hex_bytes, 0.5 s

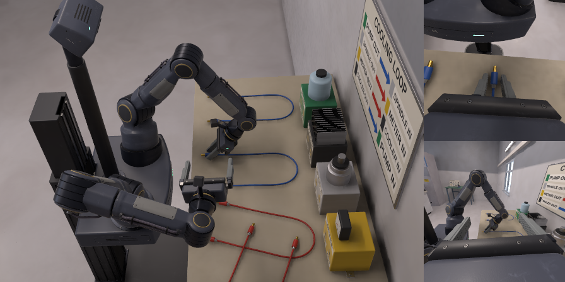R -72 1018 893, 10 7 99, 99 -13 -9, 110. L -92 1369 1259, -63 78 0, 1 0 100, 28. Base. Camera 1386, -5 72 69, 100 6 0

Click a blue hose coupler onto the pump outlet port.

800800800800800800000852809754800800800FEF800800800
